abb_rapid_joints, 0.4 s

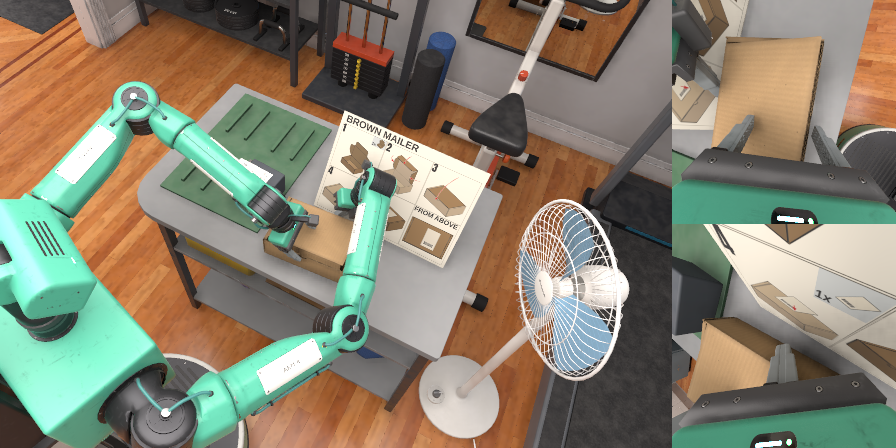R joints 74 13 -57 52 -96 96 -15, 747 -63 59, -14 41 -90, 74 -56 -37, 0. L joints 105 14 -108 100 -100 59 18, 599 -69 87, 36 -23 -90, -91 -32 -28, 85. Torso joints 517. Base. Camera 107 -532 1192, 45 33 -83, 68 -73 7
T_ROB_R: MoveAbsJ [74.3,12.9,-56.8,52.2,-95.7,95.9,-14.8], vmax, fine, tool0;
T_ROB_R: g_MoveTo 0.0;
T_ROB_L: MoveAbsJ [105.2,14.3,-107.6,100.3,-99.9,59.0,17.9], vmax, fine, tool0;
T_ROB_L: g_MoveTo 85.5;
Set_torso [517.3];
Set_base [0.0,0.0,0.0];

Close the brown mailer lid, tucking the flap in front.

T_ROB_R: MoveAbsJ [74.4,12.8,-56.8,52.0,-95.7,95.9,-15.0], vmax, fine, tool0;
T_ROB_R: g_MoveTo 0.1;
T_ROB_L: MoveAbsJ [103.7,13.9,-108.8,100.3,-101.2,57.6,18.9], vmax, fine, tool0;
T_ROB_L: g_MoveTo 84.8;
Set_base [0.0,-0.1,0.0];
